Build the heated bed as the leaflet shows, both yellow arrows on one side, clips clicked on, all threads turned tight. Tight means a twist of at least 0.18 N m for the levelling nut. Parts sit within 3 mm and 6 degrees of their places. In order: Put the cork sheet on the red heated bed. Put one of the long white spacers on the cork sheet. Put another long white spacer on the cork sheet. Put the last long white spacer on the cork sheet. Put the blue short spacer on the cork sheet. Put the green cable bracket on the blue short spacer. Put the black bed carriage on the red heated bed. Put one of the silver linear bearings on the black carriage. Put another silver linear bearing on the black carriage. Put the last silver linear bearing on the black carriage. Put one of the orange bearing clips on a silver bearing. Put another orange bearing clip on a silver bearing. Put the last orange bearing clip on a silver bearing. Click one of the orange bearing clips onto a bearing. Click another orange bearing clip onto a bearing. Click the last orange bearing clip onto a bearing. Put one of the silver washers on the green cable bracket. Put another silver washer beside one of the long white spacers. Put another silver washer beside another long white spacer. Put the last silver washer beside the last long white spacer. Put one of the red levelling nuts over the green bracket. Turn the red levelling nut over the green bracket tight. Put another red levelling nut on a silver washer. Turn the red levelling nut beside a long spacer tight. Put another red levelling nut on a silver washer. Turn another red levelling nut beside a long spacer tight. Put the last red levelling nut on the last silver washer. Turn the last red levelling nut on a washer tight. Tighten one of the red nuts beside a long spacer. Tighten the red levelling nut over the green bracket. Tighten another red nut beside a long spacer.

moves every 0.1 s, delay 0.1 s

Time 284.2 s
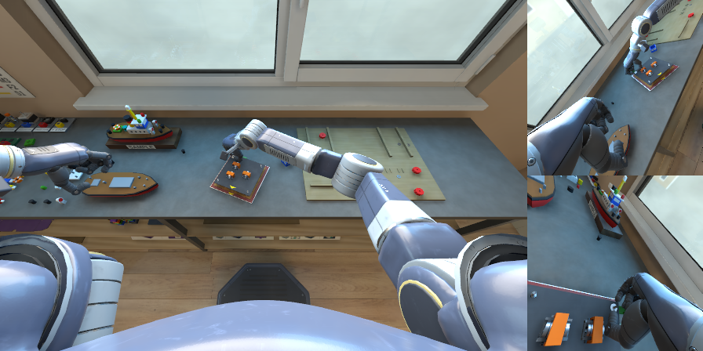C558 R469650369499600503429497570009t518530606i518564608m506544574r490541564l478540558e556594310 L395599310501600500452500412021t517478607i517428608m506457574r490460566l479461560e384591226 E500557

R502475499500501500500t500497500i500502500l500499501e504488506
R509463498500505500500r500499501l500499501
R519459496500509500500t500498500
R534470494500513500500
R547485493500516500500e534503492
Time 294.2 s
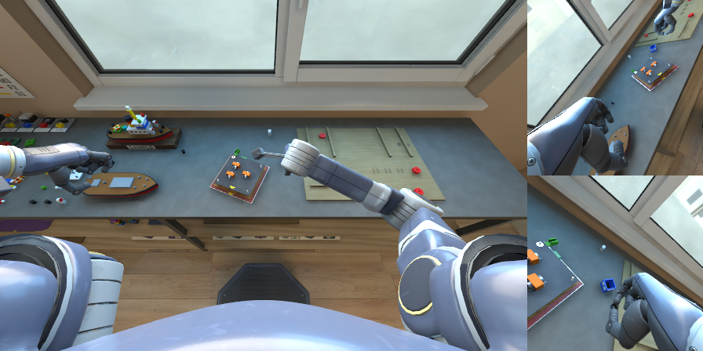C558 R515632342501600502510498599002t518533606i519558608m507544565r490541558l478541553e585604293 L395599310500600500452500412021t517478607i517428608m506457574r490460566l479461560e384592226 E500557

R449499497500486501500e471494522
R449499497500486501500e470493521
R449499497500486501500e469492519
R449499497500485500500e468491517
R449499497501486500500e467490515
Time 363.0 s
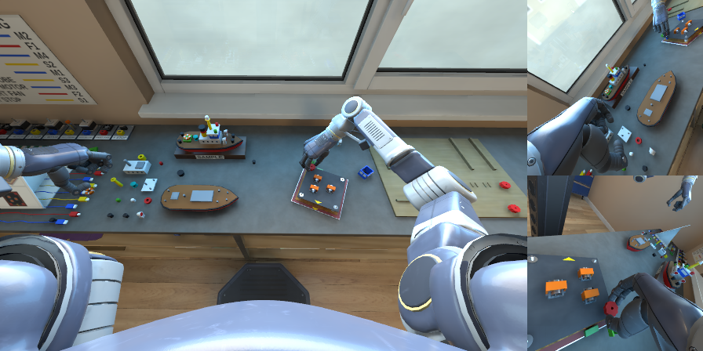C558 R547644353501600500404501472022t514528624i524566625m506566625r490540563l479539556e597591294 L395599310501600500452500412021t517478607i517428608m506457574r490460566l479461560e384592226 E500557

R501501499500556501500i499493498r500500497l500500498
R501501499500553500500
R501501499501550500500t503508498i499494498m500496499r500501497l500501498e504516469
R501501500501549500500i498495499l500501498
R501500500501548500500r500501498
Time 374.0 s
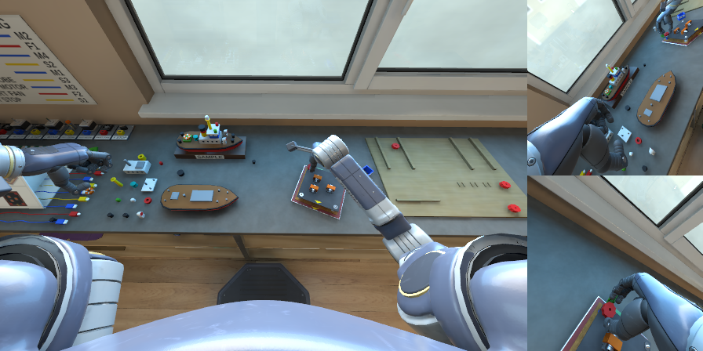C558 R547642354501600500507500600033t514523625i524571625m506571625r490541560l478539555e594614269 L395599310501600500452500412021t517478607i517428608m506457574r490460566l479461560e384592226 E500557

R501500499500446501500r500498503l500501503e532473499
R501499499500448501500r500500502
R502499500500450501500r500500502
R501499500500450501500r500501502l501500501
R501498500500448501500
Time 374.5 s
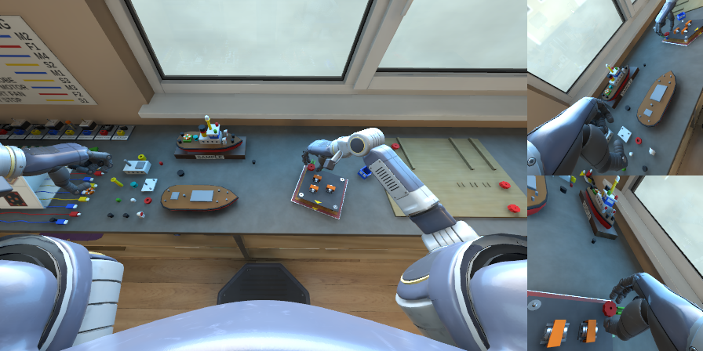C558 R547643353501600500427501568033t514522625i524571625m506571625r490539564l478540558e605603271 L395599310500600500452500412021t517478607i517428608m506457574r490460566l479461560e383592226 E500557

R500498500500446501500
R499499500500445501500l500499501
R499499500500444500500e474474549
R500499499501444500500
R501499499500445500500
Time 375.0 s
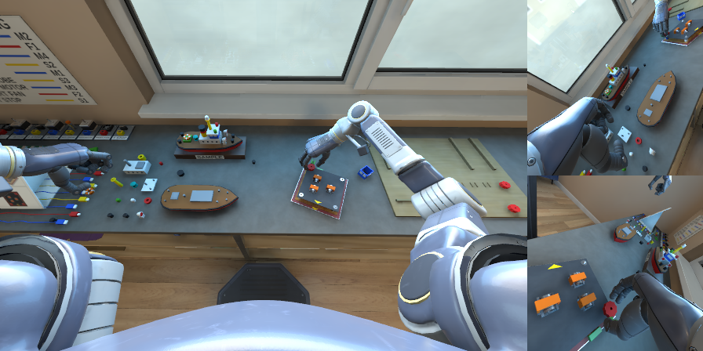C558 R547643354501600500407501464033t514522625i524571625m506571625r490540566l479539559e594588298 L395599310500600500452500412021t517478607i517428608m506457574r490460566l479461560e384592226 E500557

R500499499500459500500e470480530
R500499499500482500500
R502499499500496500500
hold
R501500499t501502500
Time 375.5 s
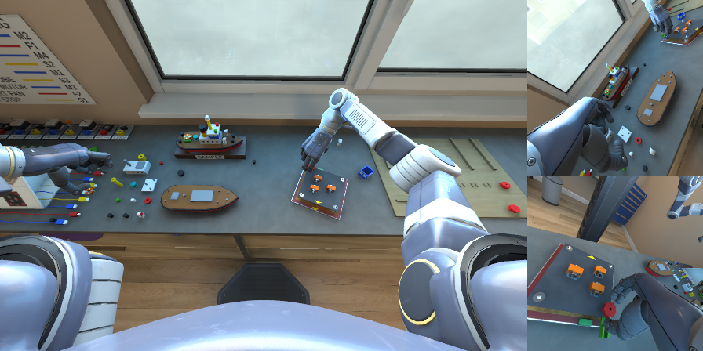C558 R547642353500600500434500425033t514522625i524571625m506571625r490540566l479539559e587583306 L395599310501600500452500412021t517478607i517428608m506457574r490460566l479461560e384592226 E500557

R501502499500500499500t501506500i500496500m500495500
R500505499500499499500
R500505499t500504500i500496500
R501502499500501500500i500501500m500499500
R501500499501516500500t500506498i500499500m500498499r500500499l500500499
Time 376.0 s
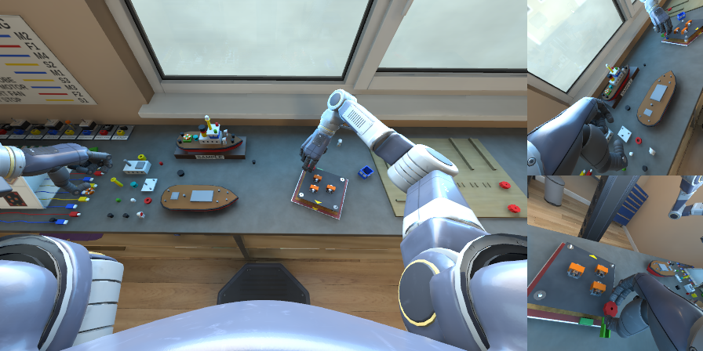C558 R547644353501600500434500425025t515527625i524567625m506567625r490540566l479539559e586584306 L395599310501600500452500412021t517478607i517428608m506457574r490460566l479461560e384592226 E500557

R501500499501537500500t501511497i499497499m500496498r500500497l501500497
R502500498500551501500t501511497i499496499e536522461
R502499498500555501500t502511498i499495499m500495499r500500497
R501499498500556501500r500500497l501501498
R500500498501556500500t503509498l501501498e521523453
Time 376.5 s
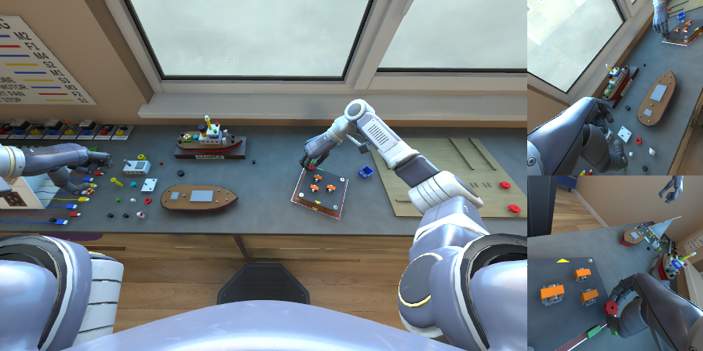C558 R547644353501600500400501493023t514530624i524568625m506567625r490540562l479539556e602595286 L395599310501600500452500412021t517478607i517428608m506457574r490460566l479461560e384592226 E500557

R500500499501554500500m500494498r500500497l500500498
R500500499500551500500r500500497l500500498
R500500499500549501500
R500500499501548501500r500501498l500501498
R500500499501548500500
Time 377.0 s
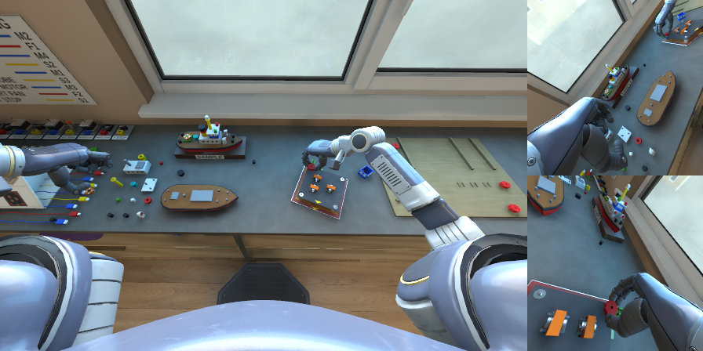C558 R547644353501600500431501573023t515529624i524568625m506566625r491540559l479540553e605603271 L395599310501600500452500412021t517478607i517428608m506457574r490460566l479461560e383592226 E500557

R500499500500551500500
R500499500500555500500r499501499l500501499
R501500500500556500500e465516519
R501500500500556499500
R501500500500556499500t503511497m500497499r500501499e465501537
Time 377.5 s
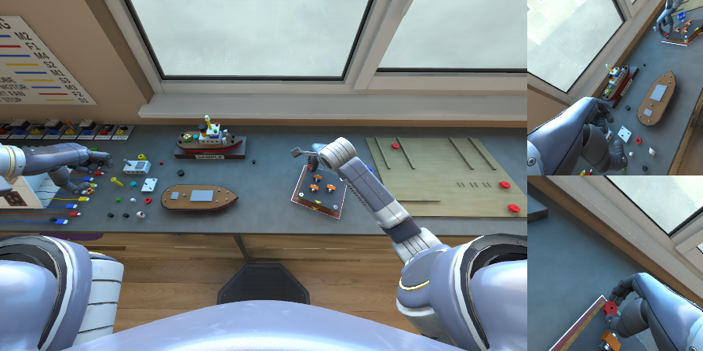C558 R546644353499600500521500598023t515528624i524567625m506565625r490541557l478541552e591615271 L395599310500600500452500412021t517478607i517428608m506457574r490460566l479461560e384592226 E500557

R501500500500553499500t502509498i500497499
R501499500500534499500t501503500i500499500m500499500
R502498500500514499500t500499500i500501500m500501500r500499500
R502496500t501498500i500503500m500502500
R502496499499495500500t501498500i500504500m500504500
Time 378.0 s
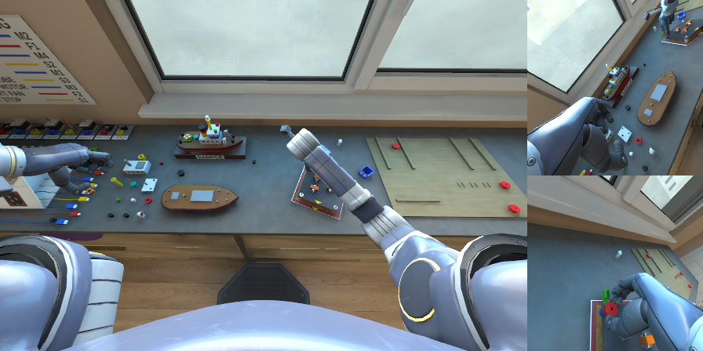C558 R547643353500600501581499559025t514526625i524567625m506566625r490541556l478541551e578615284 L395599310501600500452500412021t517478607i517428608m506457574r490460566l479461560e384592226 E500557

R501498499499475500500t501498500m500504500e518500486
R501499499499455500500t500497500m500503500r500500503l500499501
R501500498500446500500i500501500m500502500r500499504l500499503e534500466
R500500498500444500500r500501505l500499503
R501499499500444500500r500500505l501499506e534487477
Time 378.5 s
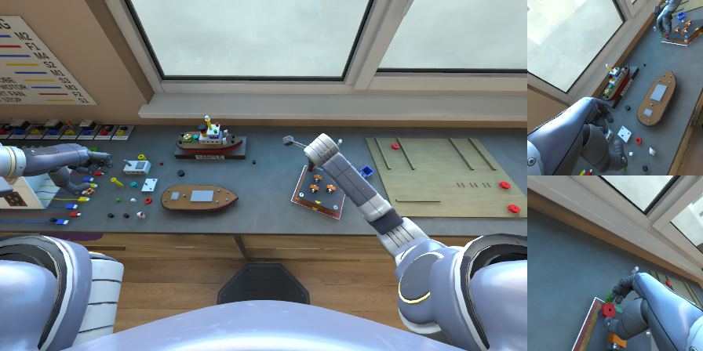C558 R547643354500600500527500596033t515523625i524571625m506571625r490540560l478540553e592615271 L395599310501600500452500412021t517478607i517428608m506457574r490460566l479461560e384592226 E500557

R501499499500445500500r500500504
R501500499500448500500r500499503
R501500499500450501500r500500502l500500502
R501499500500451501500r500500502
R501499500500452501500
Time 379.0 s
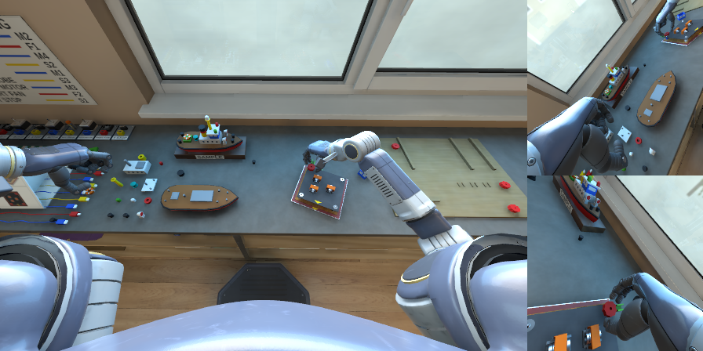C558 R547643353501600500442501582033t515523625i524571625m506571625r490540565l479540559e604605269 L395599310501600500452500412021t517478607i517428608m506457574r490460566l479461560e384592226 E500557

R501499500499450501500
R500499500500447500500
R500498500500445501500e484476545
R500499499500445501500
R500499499500445500500
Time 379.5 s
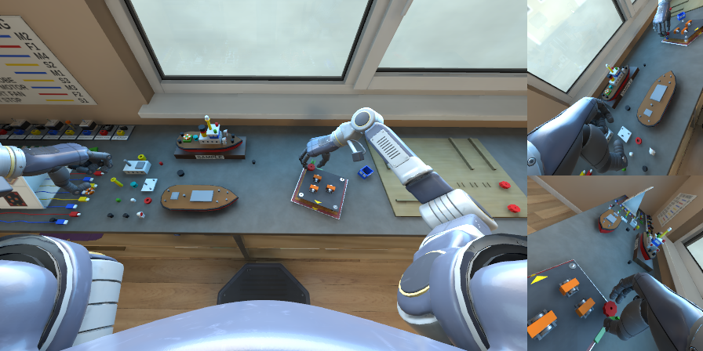C558 R547642353501600500401501488033t515523625i524571625m506571625r490540566l479540559e599591292 L395599310500600500452500412021t517478607i517428608m506457574r490460566l479461560e384592226 E500557

R499499499500444500500e462474545
R500500500500454500500t500506500i500496500m500496500
R501503499500476500500
R502504498i500496500m500496500
Rt501503499i500499500m500499500
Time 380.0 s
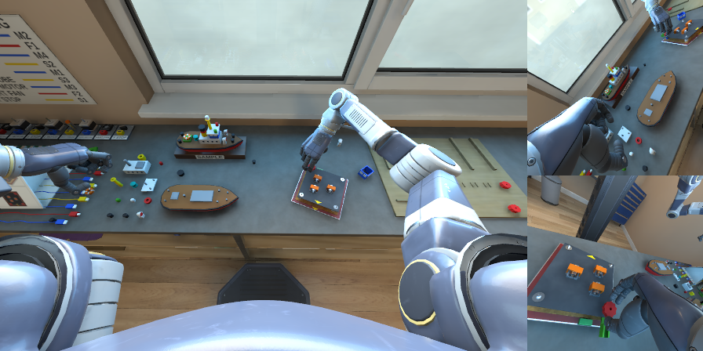C558 R547643353500600500434500425026t515527625i524568625m506568625r490540566l479540559e587583306 L395599310501600500452500412021t517478607i517428608m506457574r490460566l479461560e384592225 E500557

R501501499501512500500t501506498i500498499m500498499r500500498l500500499
R500502499501533500500t501508498m500497499r500500497l500500497e525513478
R501501499500549500500t501509498i499497499m500496498
R501500498500555500500t502509498i499496500m500496499r500500497
R501500499500556501500t503510498m500495499r500500497l501501498e529524452
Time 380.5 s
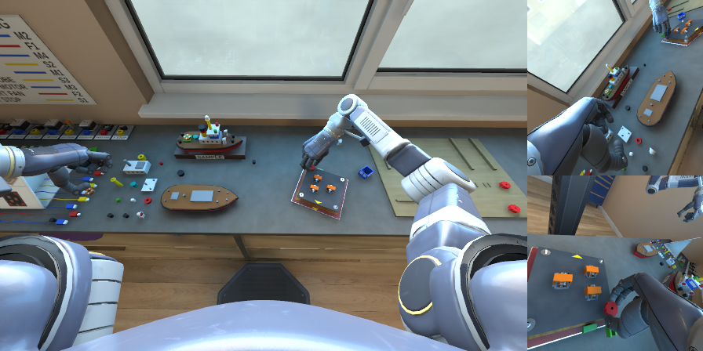C558 R547644353501600500405501468023t514529624i524567625m506567625r490540563l478540557e599591292 L395599310501600500452500412021t517478607i517428608m506457574r490460566l479461560e384592226 E500557

R501500499501556501500i499495499l501501498
R501501499501555500500r500500497l501501498
R500501499500553500500t502508498l500500498e501529461
R500501499500551500500r500501497l500500498
R500501500501550500500
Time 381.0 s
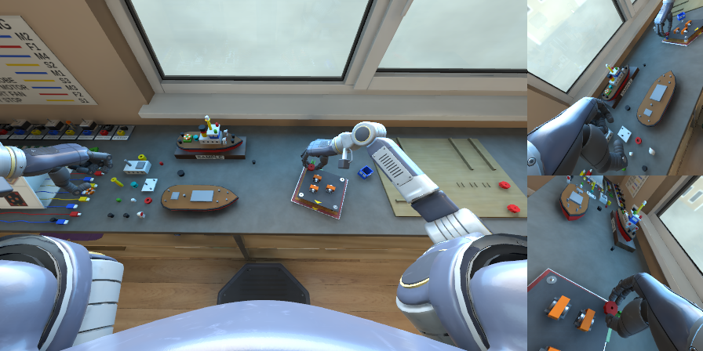C558 R547644353501600499423501564022t514529624i524567625m506567625r490540559l479541554e604604271 L395599310501600500452500412021t517478607i517428608m506457574r490460566l479461560e384592226 E500557

R501500500501549500500t502509498r500501498l500501498
R501500500501551500500
R501500500501554500500
R501500500501556500500r499501499l500501499
R501501500500557499500e466509529
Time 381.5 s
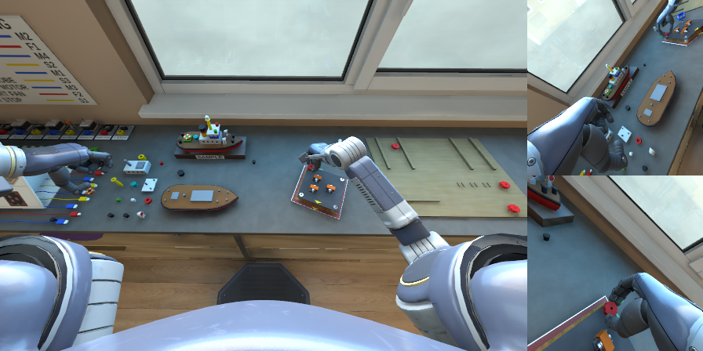C558 R546644354499600500509500600022t515529624i524566625m506566625r490541557l478541552e590617269 L395599310500600500452500412021t517478607i517428608m506457574r490460566l479461560e384592226 E500557

R502501500500556499500
R502500500500553499500t501508498i500497499m500497499r500501499
R502500500500536499500t501503499i500499500m500499500r500501500e478494527
R502499500500516499500t500499500i500501500m500501500r500499500
R502497499t501498500i500503500m500503500r500499501
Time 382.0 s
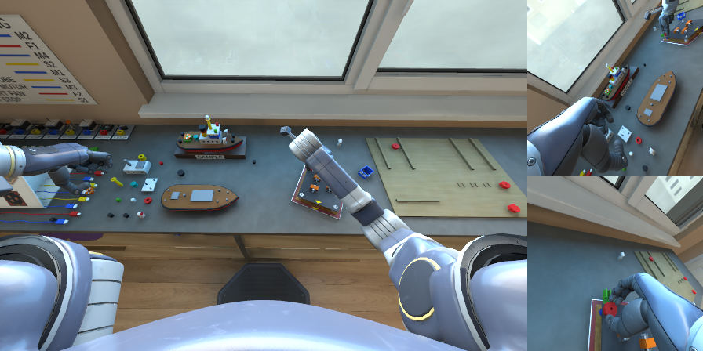C558 R547643353500600501579500562022t514528624i524565625m506565625r490543556l478542551e578616282 L395599310501600500452500412021t517478607i517428608m506457574r490460566l479461560e384592226 E500557

R501496499500496500500t501498500i500504500m500504500
R501497500499477500500t501498500m500504500
R501499499499457500500t500497500m500503500r500500502l500499501e527503472
R501499498500447500500i500502500r500500504l501497503
R501500498500444500500t500498500r500499503l501497504e533497467
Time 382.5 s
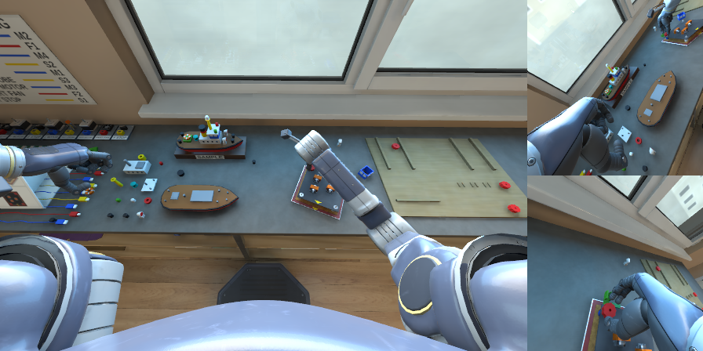C558 R547642354500600500558500582030t515524624i524569625m506570625r490541557l478542551e583617277 L395599310501600500452500412021t517478607i517428608m506457574r490460566l479461560e384592226 E500557

R500500499500444500500r500499506l500499504
R500499500500444500500l500500503
R500500499500446501500m500501500r500500504l500500502e533474498
R501500499500448501500r500500502l500500502
R502499499500449501500r500500502
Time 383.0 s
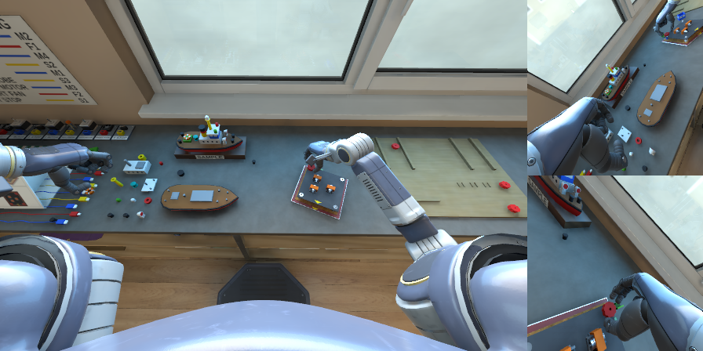C558 R546643353501600499459501591033t514523624i524571625m506571625r490540564l478540557e600610268 L395599310501600500452500412021t517478607i517428608m506457574r490460566l479461560e384592226 E500557

R501498500500450501500l501500502
R501498500500449501500
R500499500500446501500
R500499500500444501500l500500501
R499499500500444500500
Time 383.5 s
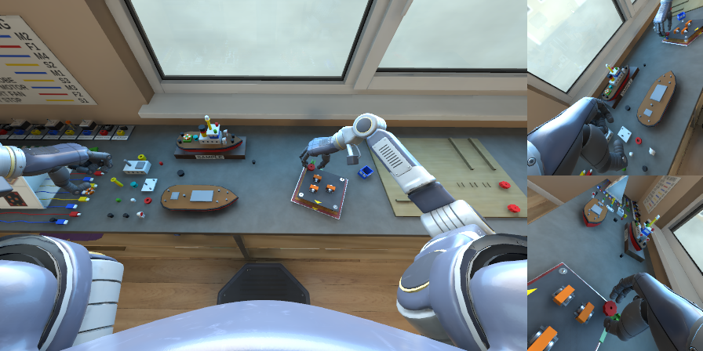C558 R547643353501600500402501518033t514523624i524571625m506572625r490540566l479539559e603597282 L395599310500600500452500412021t517478607i517428608m506457574r490460566l479461560e384592226 E500557

R499499499500445500500e470472548
R500499499500445500500
R501498499500457500500
R501499499500479500500
hold
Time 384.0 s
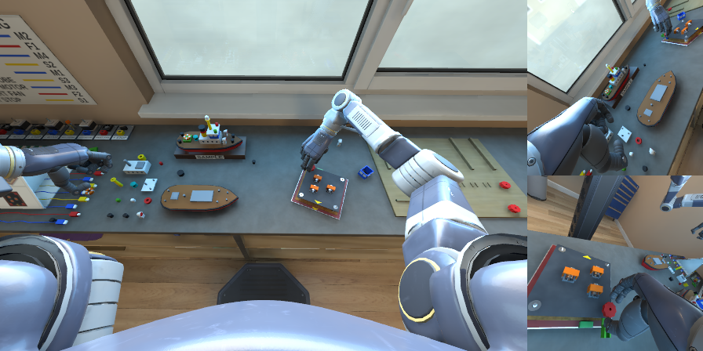C558 R547642353500600500433500426033t514523624i524571625m506572625r490540566l479539560e587584305 L395599310501600500452500412021t517478607i517428608m506457574r490460566l479461560e384592225 E500557

hold
hold
hold
R500502499500499500500t501504500i500498500m500497500
R500504499i500497500m500496500
